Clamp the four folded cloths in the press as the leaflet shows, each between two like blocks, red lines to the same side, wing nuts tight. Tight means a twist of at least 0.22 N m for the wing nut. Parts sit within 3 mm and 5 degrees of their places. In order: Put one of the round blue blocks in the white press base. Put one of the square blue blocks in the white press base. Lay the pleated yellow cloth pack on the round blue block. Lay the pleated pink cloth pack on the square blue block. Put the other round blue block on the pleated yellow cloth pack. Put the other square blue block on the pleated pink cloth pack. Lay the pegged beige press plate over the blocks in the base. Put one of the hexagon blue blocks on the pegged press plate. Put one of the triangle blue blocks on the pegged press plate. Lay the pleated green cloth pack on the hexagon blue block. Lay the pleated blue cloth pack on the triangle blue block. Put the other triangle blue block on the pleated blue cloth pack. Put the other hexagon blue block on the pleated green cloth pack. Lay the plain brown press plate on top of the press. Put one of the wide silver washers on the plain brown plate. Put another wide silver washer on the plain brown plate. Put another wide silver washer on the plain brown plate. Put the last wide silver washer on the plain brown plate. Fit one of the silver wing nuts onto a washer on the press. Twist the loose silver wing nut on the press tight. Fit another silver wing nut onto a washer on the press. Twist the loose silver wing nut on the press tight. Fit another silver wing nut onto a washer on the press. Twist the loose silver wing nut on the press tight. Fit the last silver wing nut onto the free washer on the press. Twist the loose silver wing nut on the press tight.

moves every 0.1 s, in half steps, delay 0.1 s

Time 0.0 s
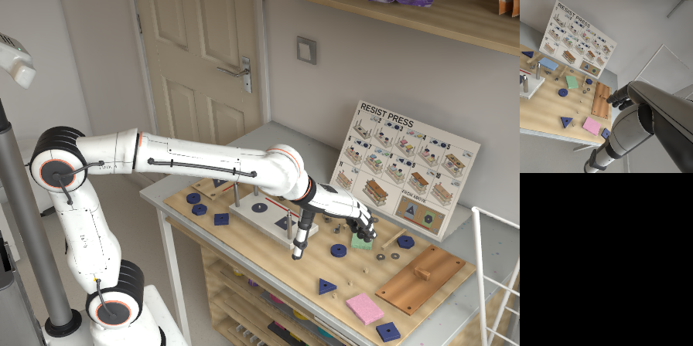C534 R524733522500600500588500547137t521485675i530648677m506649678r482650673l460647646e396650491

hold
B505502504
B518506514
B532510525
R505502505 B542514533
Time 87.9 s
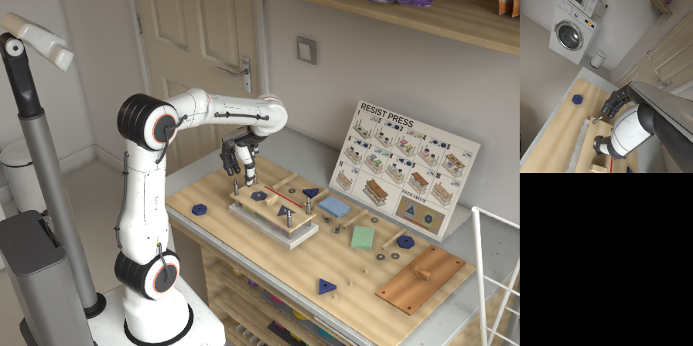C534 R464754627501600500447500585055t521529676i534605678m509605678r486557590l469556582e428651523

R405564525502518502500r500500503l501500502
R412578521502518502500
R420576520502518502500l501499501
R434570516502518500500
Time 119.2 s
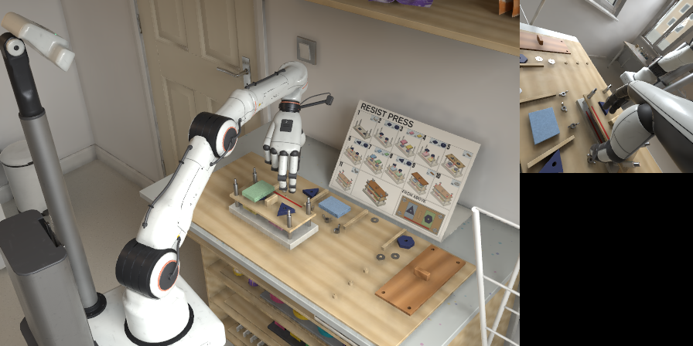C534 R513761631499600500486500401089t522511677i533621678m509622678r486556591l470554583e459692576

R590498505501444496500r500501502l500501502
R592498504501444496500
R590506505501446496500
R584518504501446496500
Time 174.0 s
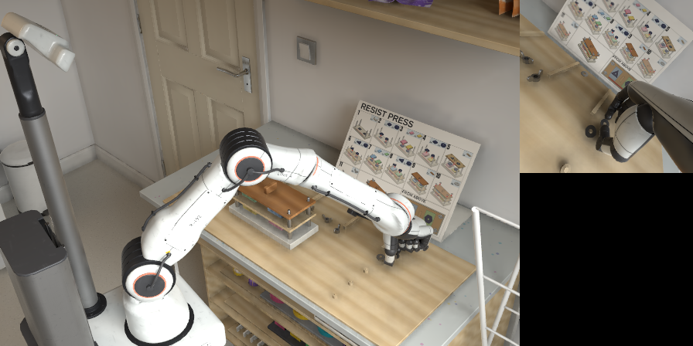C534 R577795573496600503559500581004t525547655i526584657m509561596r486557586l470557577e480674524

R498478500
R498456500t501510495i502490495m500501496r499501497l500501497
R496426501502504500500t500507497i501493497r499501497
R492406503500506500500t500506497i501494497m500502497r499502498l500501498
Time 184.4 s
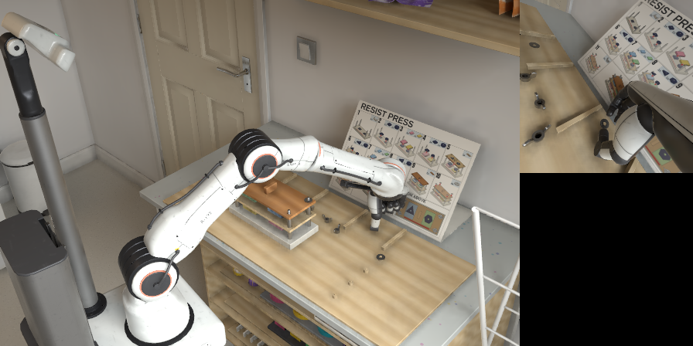C534 R570795614495600502528500596018t524539654i524594656m509561605r486557594l469555585e484685541

hold
Rt500503500i500498501
Rt500505500i500496501
hold
Rt500503500i500495500
Ri500495500
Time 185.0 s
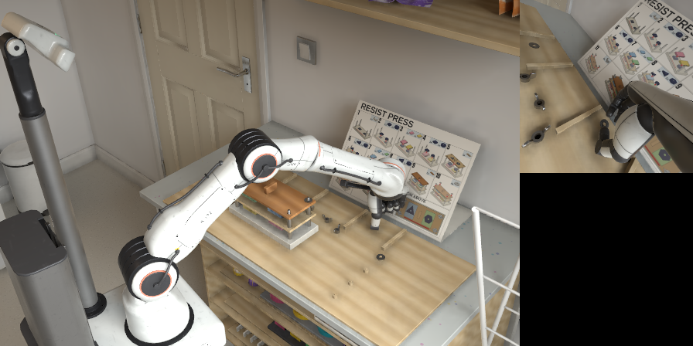C534 R570795615495600502528500596013t524543655i524592657m509561605r486557594l469555585e484685541

Rt500502500i501495500
Rt500502500i501495500
Rt500503500i501495500
R497500496t500503500i500495500
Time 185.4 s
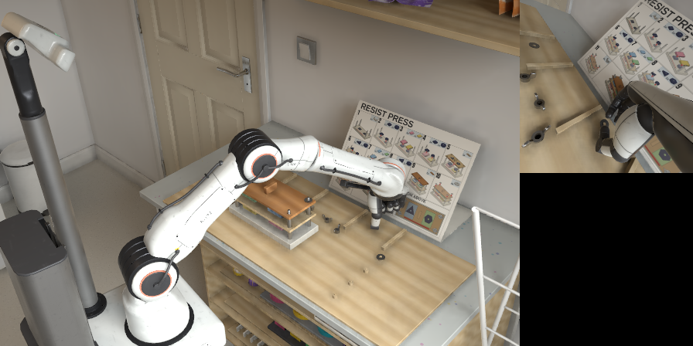C534 R570795614495600502528500596007t524546655i526586656m509561605r486557594l469555585e484685541

Rt500503500i500495500
Rt500503500i500495500
Rt500501499i500498499
Rt501505497i501494497m500500496r500501497l501501497
Rt501510495i502490495m500499495r500500496l501501496
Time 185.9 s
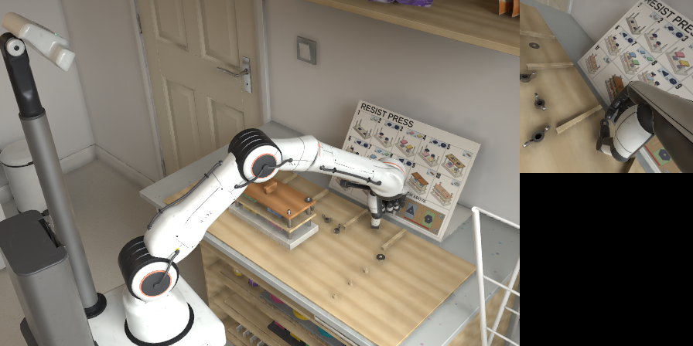C534 R570795614495600502528500596005t524547655i525584657m509561605r486557593l469555585e484685541

Ri502490495m500500495r500500496l502501496
Rt501512495i502488495m500500495r500500496l501501496
Rm500500495r500501496
Rm500500496r500501496l500501497
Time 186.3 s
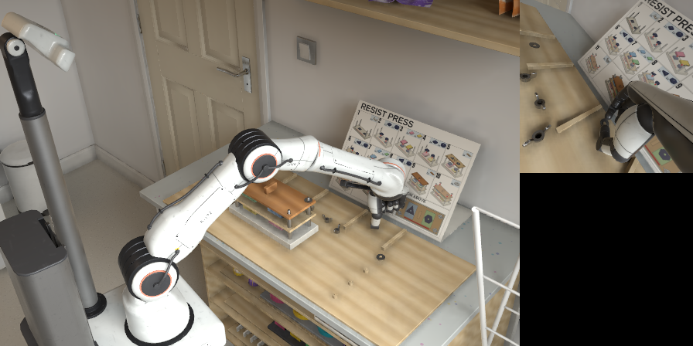C534 R570795614495600502528500596005t524547655i525584657m509561598r486557588l470557579e484685541

Rm500500496r500501496l500501497
R500494498m500500496r500501496l500501497
R500478498
R496456499t501510495i502490495m500501497r500501497l500501497
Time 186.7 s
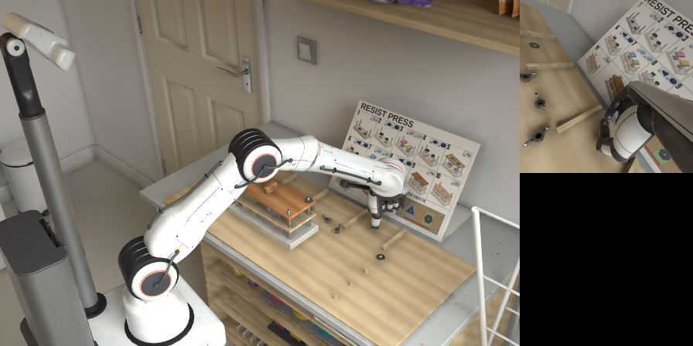C534 R570794614495600501528500596005t524547655i525584657m509561592r486558583l469558575e484684541

R484426501t501509496i502491495r500501497
R468410505t501506497i501495497m500502498l500501498
R441416510i501494497m500502498r499502498
R415438515t501508497i501493497
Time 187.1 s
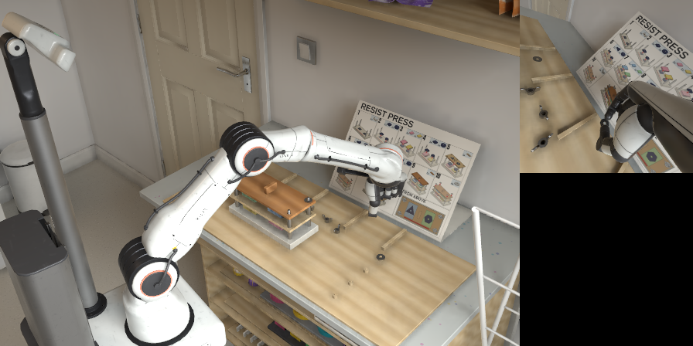C534 R563777615496600502528499596006t525547655i525584657m509563589r486559580l469559572e475674539

R399454516t501509496i502492496r499502499
R393458517t501510496i502491495
R391460517t501511495i502490494
R394462518t501512495i502489494
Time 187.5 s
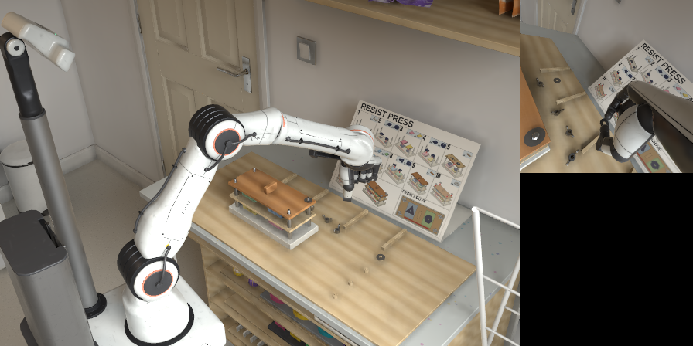C534 R541768619496600502529499596006t525547655i526584657m509564588r485561579l469560572e458662535

R396462518
R395462516
R393462517
R395462516
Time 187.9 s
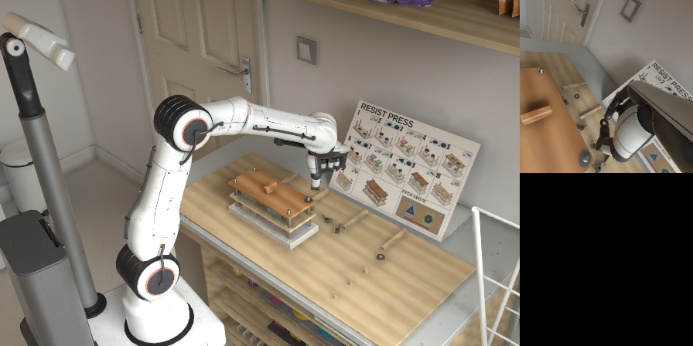C534 R521761623496600502529499596006t524547655i526583657m509564588r485561579l469560572e442655530

R393462517
R393464517
R393476517
R393490517
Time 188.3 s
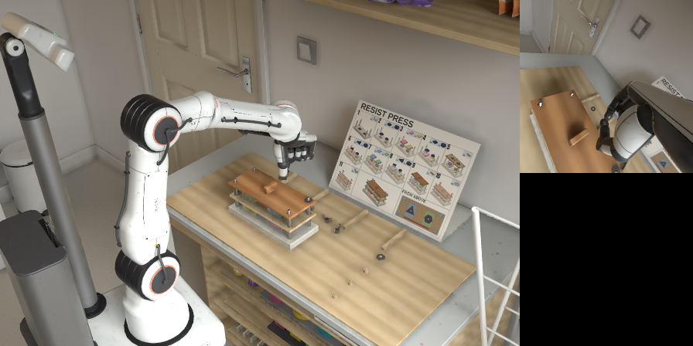C534 R495753628496600502529499596006t524547655i526583657m509564588r485561579l469560572e429651522

R393508517500500502500
R397522516
R407530514
R425530511500500502500
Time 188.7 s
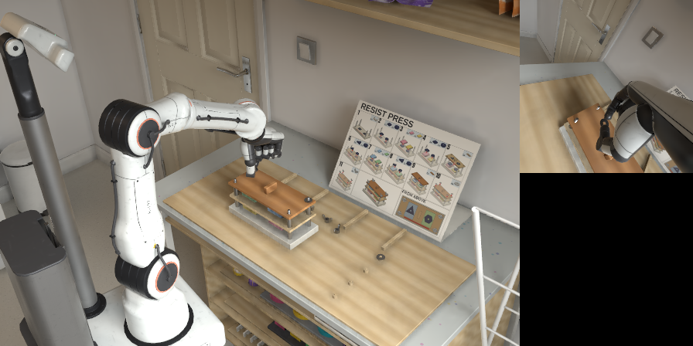C534 R476756631496600501529500596006t524547655i526583657m509564588r485561579l469560572e423650517

R450524507
R472520503
R487512498t501510495i501491495
R498502498t501507497i500494497
